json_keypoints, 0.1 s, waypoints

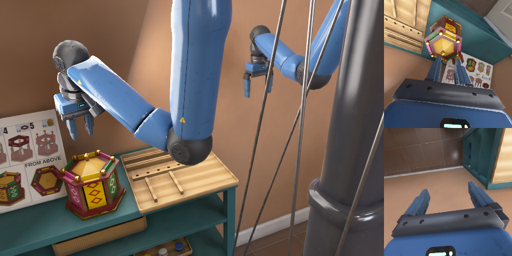R 554 -264 1018, 0 0 -100, 0 100 0, 94. L 383 437 1095, 33 6 -94, -20 98 0, 32. Base. Camera -410 458 1450, 82 -36 -44, -42 -91 -5
{"right": {"points": [553.7, -263.8, 1138.3, 553.6, -320.8, 1018.3, 553.6, -206.8, 1018.3]}, "left": {"points": [343.8, 429.2, 1208.2, 377.5, 462.5, 1094.9, 388.1, 411.2, 1095.1]}, "base": [0.0, 0.0, 0.000]}

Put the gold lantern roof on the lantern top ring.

{"done": true}
